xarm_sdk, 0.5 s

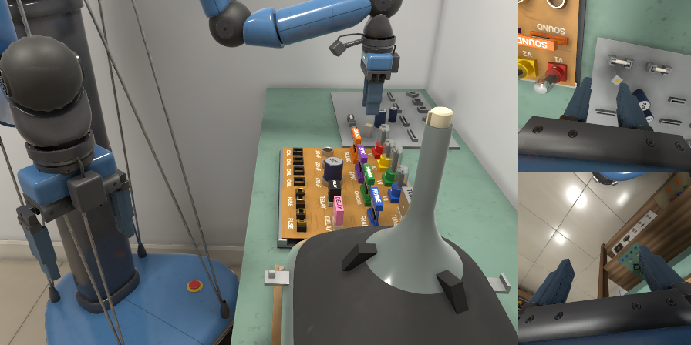R 357 -301 862, 0 0 -100, 14 99 0, 94. L 477 365 847, 1 -1 -100, -50 87 -1, 38. Base. Camera 782 -547 1221, -48 72 -51, 84 55 -2
right.set_servo_cartesian([357.2, -301.3, 861.7, 179.7, 0.0, 171.7])
right.set_gripper_position(850)
left.set_servo_cartesian([477.2, 365.3, 847.2, -179.5, 0.2, -150.2])
left.set_gripper_position(345)
base.move(0.0, 0.0, 0.0)

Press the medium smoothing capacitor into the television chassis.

right.set_servo_cartesian([357.2, -301.3, 861.6, 179.8, 0.0, 171.7])
left.set_servo_cartesian([471.1, 457.5, 824.3, -179.9, 0.3, -150.2])
base.move(0.1, 0.0, 0.0)
